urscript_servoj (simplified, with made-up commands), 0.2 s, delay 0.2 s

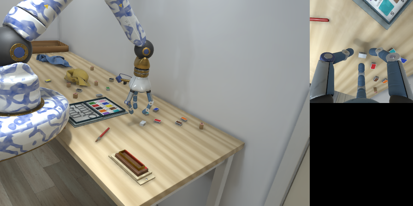R joints -11 41 -21 108 25 36 -31, 501 -44 68, -1 1 -100, 100 8 -1, 44, tips 0 -30 146, 26 15 147, -26 15 147. Torso joints 573. Base. Camera -121 -761 517, 65 65 -40, 74 -67 12
servoj([-0.1930, 0.7144, -0.3729, 1.8909, 0.4292, 0.6240, -0.5341])
rq_move(176)
set_thumb([0.000, -0.030, 0.146])
set_index([0.026, 0.015, 0.147])
set_middle([-0.026, 0.015, 0.147])
set_torso([0.573])
set_base([0.000, 0.000, 0.0000])

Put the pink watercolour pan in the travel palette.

servoj([-0.1276, 0.8201, -0.3940, 1.7634, 0.4791, 0.6656, -0.4458])
rq_move(175)
set_index([0.026, 0.016, 0.147])
set_base([0.000, 0.000, -0.0001])
